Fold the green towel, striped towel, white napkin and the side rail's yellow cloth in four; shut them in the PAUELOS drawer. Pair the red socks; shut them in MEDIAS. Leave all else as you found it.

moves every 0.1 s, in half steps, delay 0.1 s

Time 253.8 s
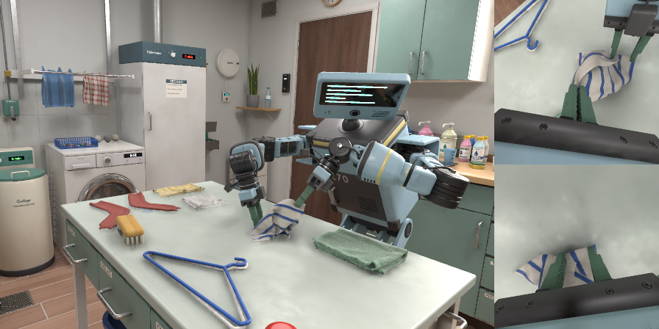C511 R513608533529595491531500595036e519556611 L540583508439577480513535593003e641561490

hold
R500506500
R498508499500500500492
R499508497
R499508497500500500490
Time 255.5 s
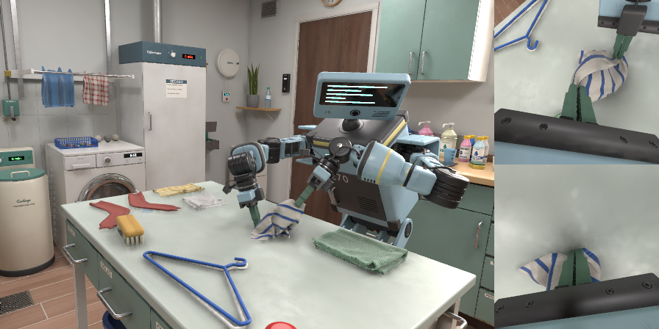C511 R512609530529595490531500595002e523556607 L540583508439577480513535593003e641561490

R504494511501498503500 L496524505
R506486516500496504500 L496528505503500499500
R506482516 L496530505
R504482515501498503500 L494528504
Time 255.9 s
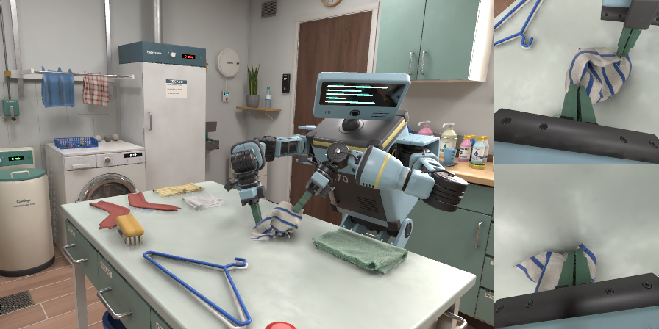C511 R513606533527596491530500595002e518554612 L539589509439577481513534593003e641564491

R505486513501498503500 L496524505
R504490511 L497518503500500500532
L499510502
hold
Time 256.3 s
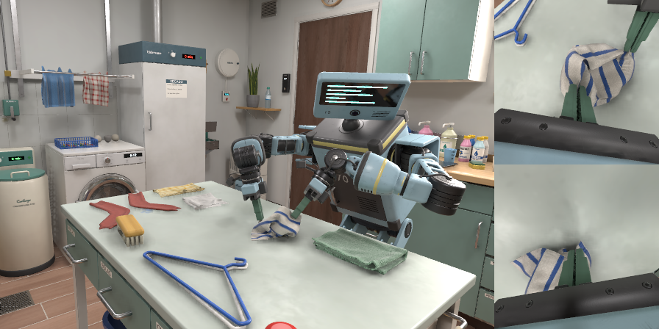C511 R513604535526596492529500596002e516553615 L538593510439577481513534593018e640566491

R500500500500498500500 L500500500
hold
hold
hold
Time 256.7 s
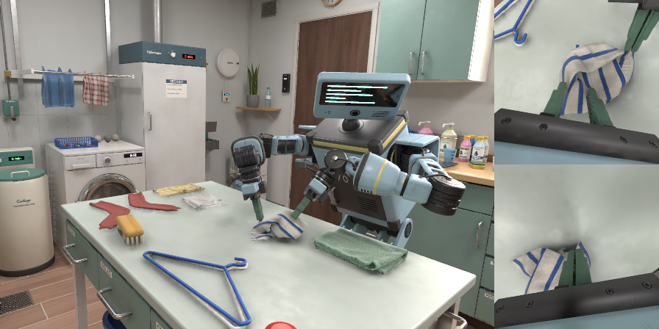C511 R513604535526596492528500596002e516553614 L538593510439577481513534593035e640566491

hold
L502498501500502500505
R501498503501498503500 L506492501
R501494507502496505500 L512482497500504500500
R502488514501494507500 L521472497500508500500
R502480519501492507500 L528464497500510500500e530476492
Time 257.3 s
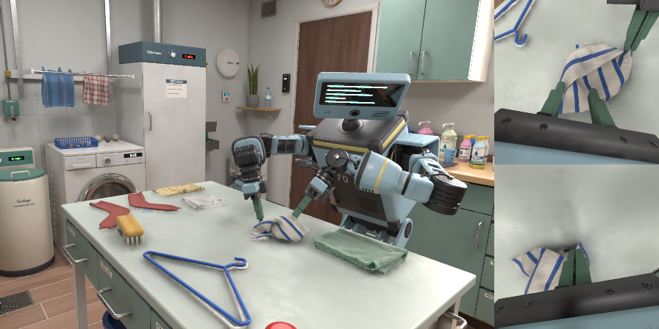C511 R514603536524597493526500597002e515551616 L540590510439577482516534593040e643564490

R503472523503492508500 L530462496500510500500
R503468523502490510500 L533462495500512500500
R503462523503488512500 L534464494502514501500
R503460523503486512500 L533466495501516503500
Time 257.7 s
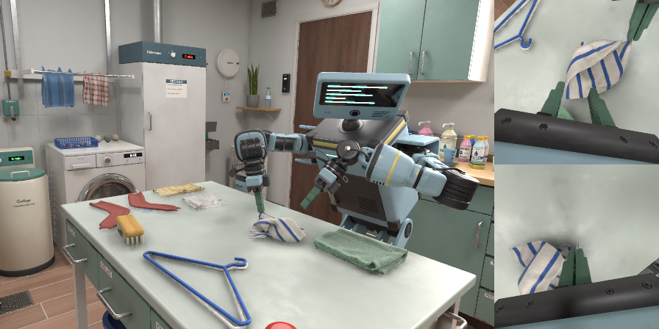C511 R514598540518598495520501598002e513548619 L546583509437577487522534591040e649561489

R503458523502486514500 L530470496503518503500
R503456523501484516500 L526474496503518503500
R502454521502484514500 L526478496503516503500
R501454518501486512500 L523480497503514503500
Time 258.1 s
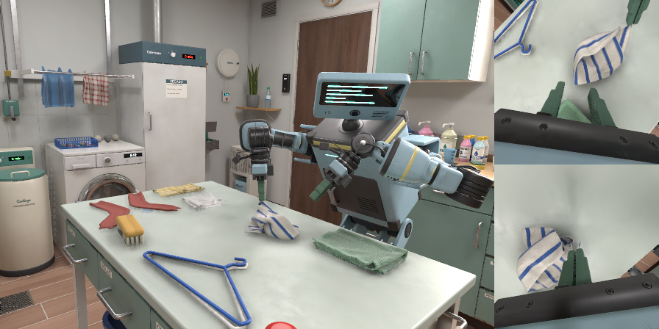C511 R515589545507600498509501600002e512541623 L552576508434575496533534588040e658559488

R501454516500488513500 L523482497501514503500
R504452515500488513500 L521482498500514504500
R502450514501488512500 L521482498503514503500
R501452512501488512500 L519484498503514503500
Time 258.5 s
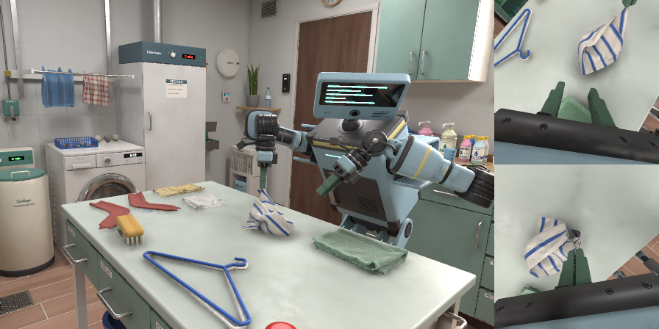C511 R515577549497600499498501600002e512532626 L558571508432573505542534584040e666559489

R503452508500486513500 L516486499501514503500
R505450504500484513500 L516484499501512503500
R503450503498484514500 L516486499502510501500
R501450503496484514500 L514488498502510501500
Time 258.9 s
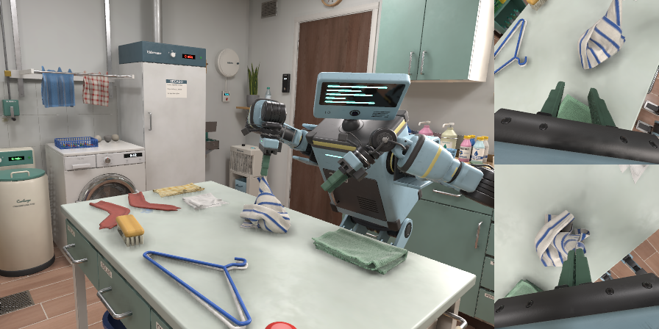C511 R516568551488599498489500599002e514527626 L561568507431572511549534580040e669559489

R501450503497484512500e513462510 L512488499502508501500
R503450503499484513500e514464509 L512488499502508501500
R504448502498486514500 L512488499502508501500
R504448502497486512500 L510490498502508501500
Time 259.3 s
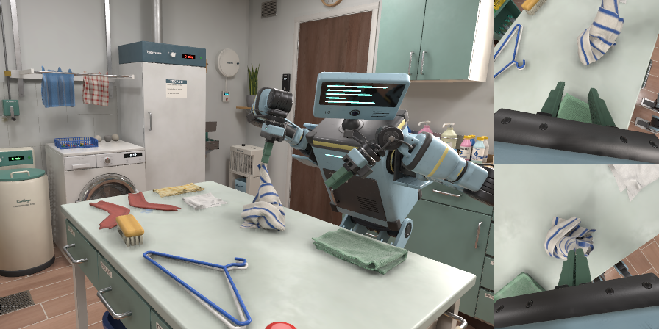C511 R516555552478597493476501597002e517519629 L565565507432571517554534577040e671558489

R502450501497484512500 L509490500499508502500
R500450500497484512500 L509488500499508502500
R503448499496484514500 L509488500502508501500
R503448499496484514500 L509490500502508501500
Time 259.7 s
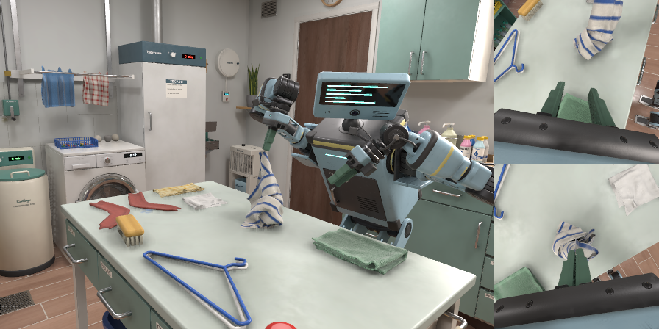C511 R516545552471595489466501594002e518515630 L566563507432570521558534574040e672558489

R501448498496486514500 L509492500502508501500
R501450498494488513500 L507490499502506501500
R501450498494486513500 L507490499501506503500
R501448498494486513500 L507490499501506503500
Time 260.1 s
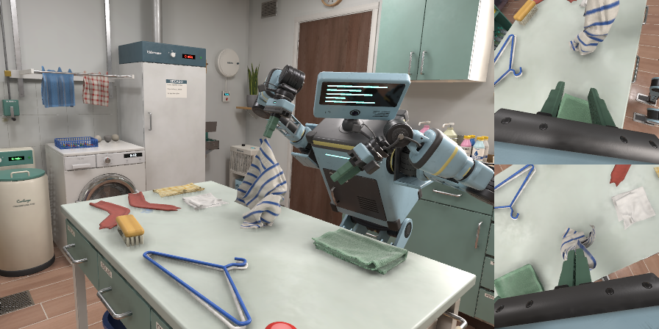C511 R517533551462591481455500589002e522509632 L568561507433569526562534571040e674558490

R502448496493488510500 L507492499502504501500
R503448495493488510500 L507492499502506501500
R501448494492486512500 L507490499501506503500
R503448495491486514500 L504492500501506503500
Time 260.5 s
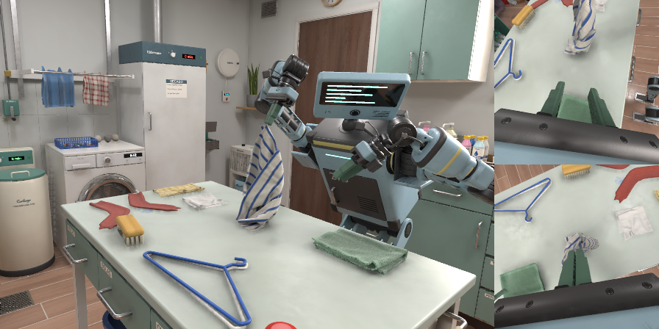C511 R517521551457586473447500585001e524504634 L570559506433568529564534569040e674558490

R503448495492486512500 L504492500502504501500
R501450494492488512500 L504494500502504501500
R501458494493490510500 L504494500502504501500
R500470496495492506500 L503496499502504501500
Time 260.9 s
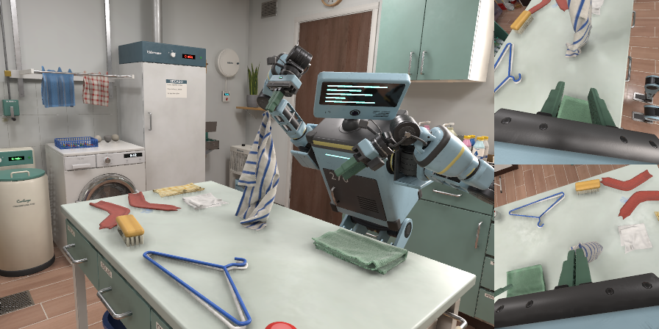C511 R517510549453580463439500579001e527501635 L571557506433567532566534567040e675558490

R501484498 L500498500
R500496500499498502500
hold
hold
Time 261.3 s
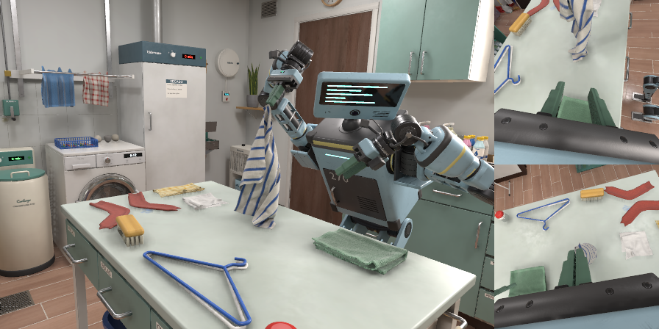C511 R518507549452578460436500577001e527501636 L571557506433566534567534566040e674558490

hold
hold
hold
hold
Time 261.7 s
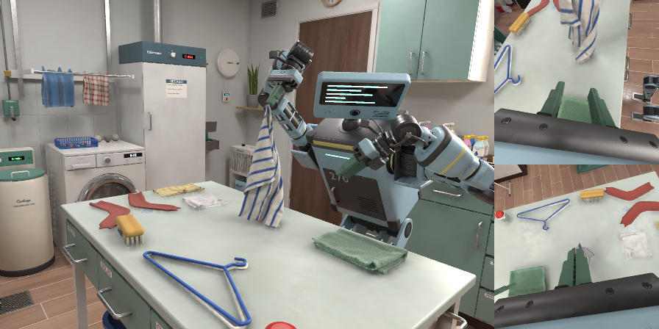C511 R518508549452578460436500577001e527501636 L571557506433566534567534566040e674558490

hold
hold
hold
hold
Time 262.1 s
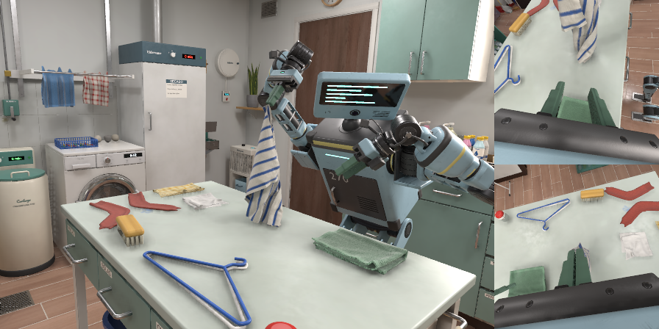C511 R518508549452578460436500577001e527501636 L571557506433566534567534566040e674558490

hold
hold
hold
hold
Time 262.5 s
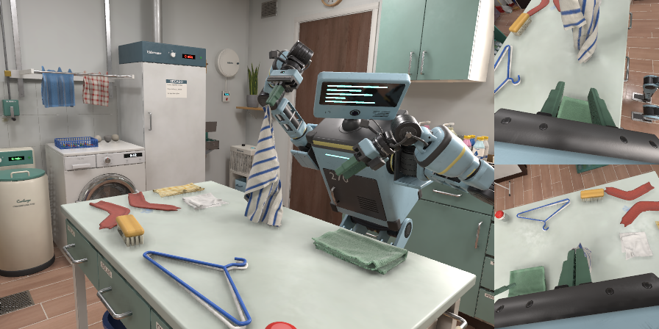C511 R518508549452578460436500577001e527501636 L571557506433566534567534566040e674558490

hold
hold
hold
hold
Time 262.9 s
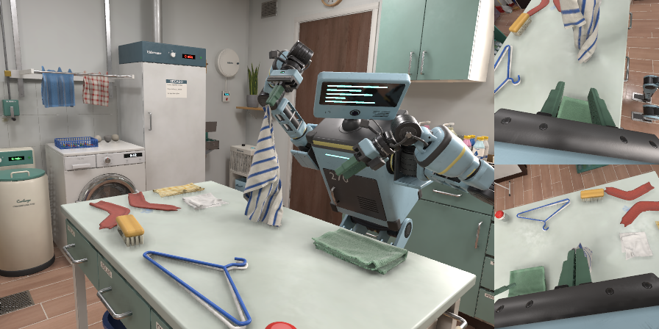C511 R518508549452578460436500577001e527501636 L571557506433566534567534566040e674558490

hold
hold
hold
hold
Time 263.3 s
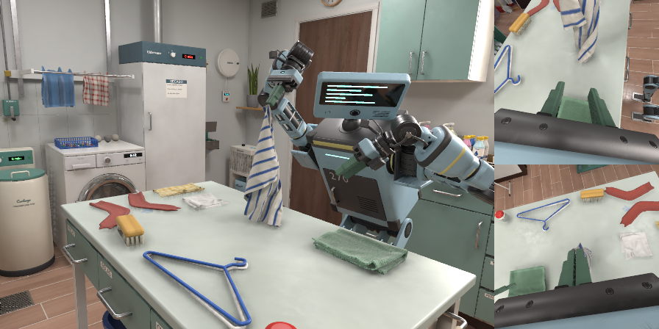C511 R518508549452578460436500577001e527501636 L571557506433566534567534566040e674558490

hold
hold
hold
hold
hold
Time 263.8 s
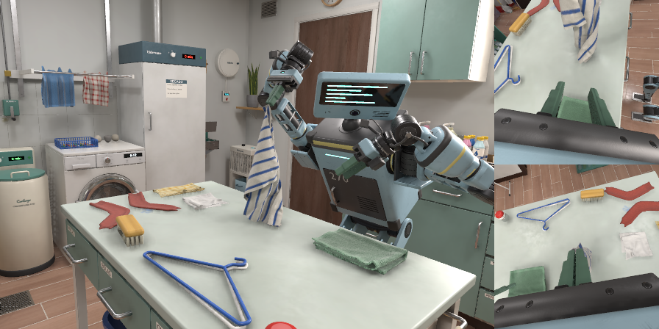C511 R518508549452578460436500577001e527501636 L571557506433566534567534566040e674558490

hold
hold
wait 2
L497502512502494501495
L492502523504486500500
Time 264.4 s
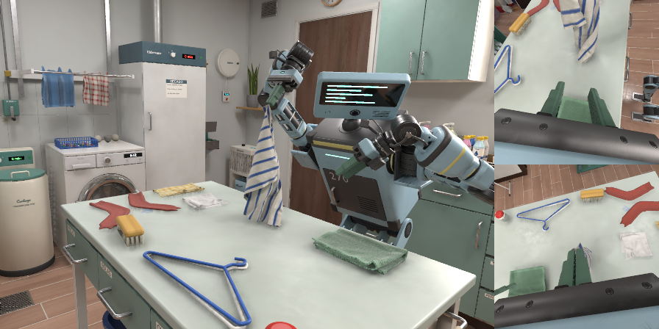C511 R518508549452578460436500577001e527501636 L571557506433566534567534566040e674558490

L489504534507476499500e506492501
L484506543509470500500e506490501
L484506550511468501500e496490500
L482504549511468501500e490490498
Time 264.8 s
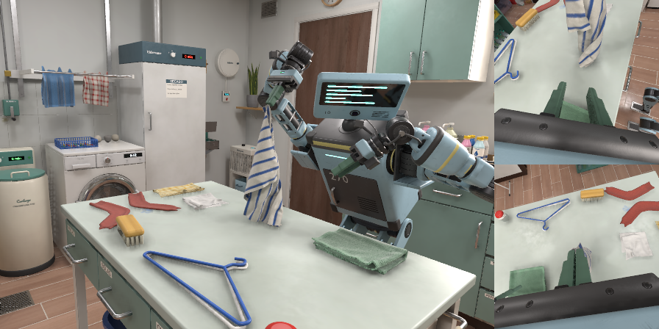C511 R518507549452578460436500577001e527501636 L568558515428565524553529579035e675556490

L484504545509468500500
L484502545509468500500
L484502545511468501500
L484502543511468501500
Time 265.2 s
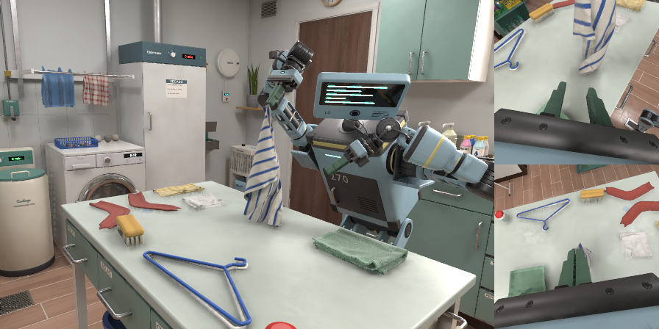C511 R518508549452578460436500577001e527501636 L565559524424564513536524590035e671554489

L483502541511468501500
L482500540510468502500
L480498539511468505500
L478498538510468507500
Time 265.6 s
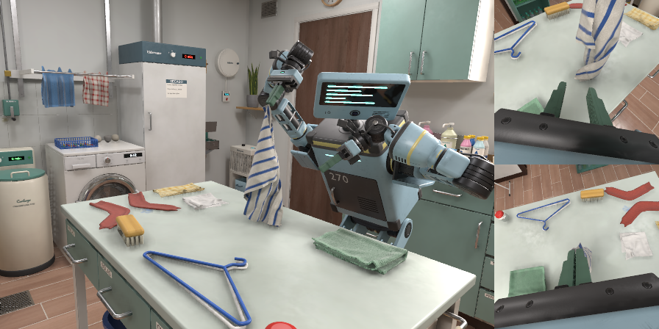C511 R518508549452578460436500577001e527501636 L561559534422562498510516598035e656551489

L475498535508468506500
L472496533508468506500
L470496532508468506500
L469498530508468506500e418474524
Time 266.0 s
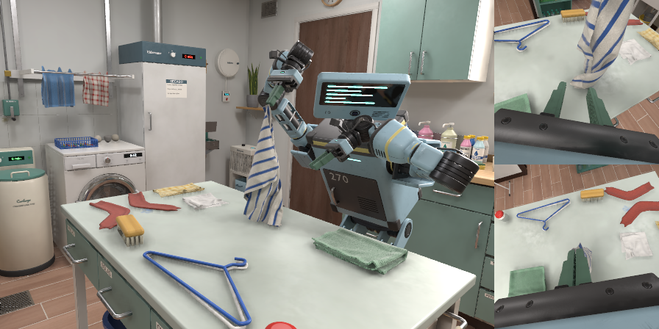C511 R518508549452578461436500577001e527501636 L555558542421560483486509599035e638547492

L467498529509470509500
L468496527507470508500
L473496521506474505500
L480496515505482503500
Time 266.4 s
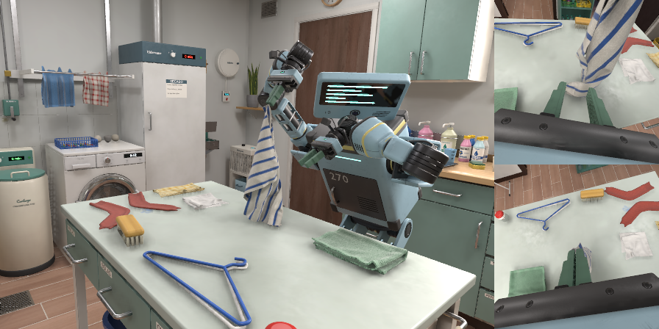C511 R518508549452578461436500577001e527501636 L548558548424557469464502593035e622543499

L490498508504492502500
hold
hold
hold
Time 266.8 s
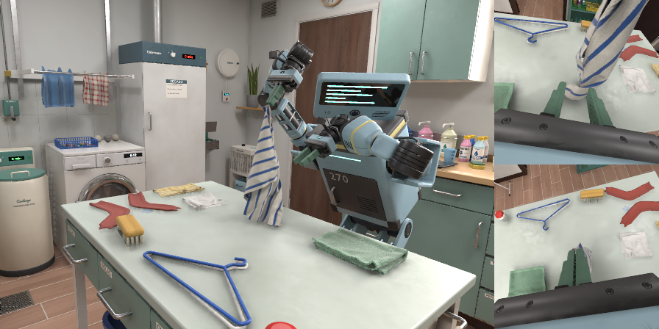C511 R518508549452578460436500577001e527501636 L546558549425557466458500591035e619542500

R502502496499500497500 L503504497500500500505
R506506492498502495500 L506506492
R511510485494502493500 L510510487501498498500
R513512482493502492500 L511512485
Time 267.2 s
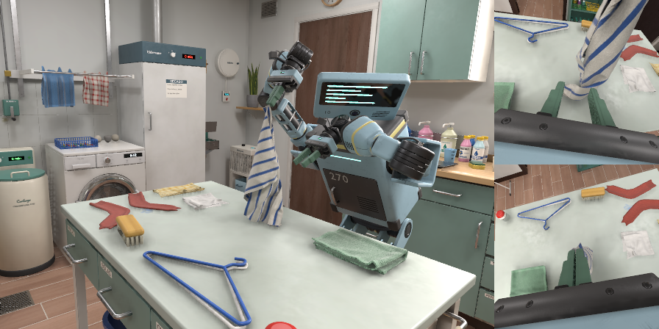C511 R518508548453579460437501577001e527501635 L546558548425557466458500591040e620543500

R513514482493500492500 L511512485501498498500
R514516480492500490500 L512514484
R514516480492502490500e498504495 L512514484502500496500
R514514480493502490500 L512514484502500496500
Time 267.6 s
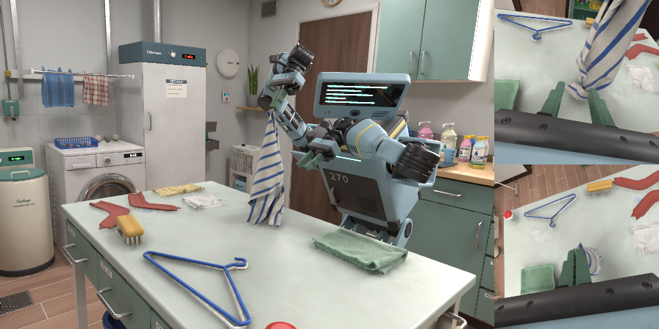C511 R521511544458579456438510578001e526503633 L549561545427558465457500590040e623545497

R515512481493502492500 L512512484501498498500
R515514481492502490500e491520487 L511512485501498498500
R514514480492500490500e490524484 L511512485
R513516482493500490500e491522487 L509514484501498498500
